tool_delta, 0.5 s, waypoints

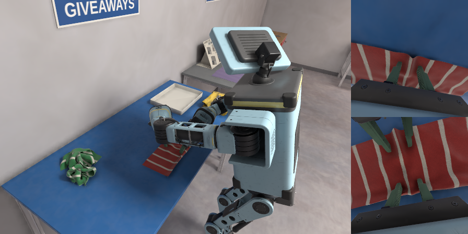R 116 878 983, -24 96 14, 50 0 87, 42. L 24 878 1031, 23 96 -14, 49 1 87, 41. Base. Camera 1694, 4 56 83, 100 -8 0

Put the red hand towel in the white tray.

R500500503500500500490 L501499504501499500490 B500500500
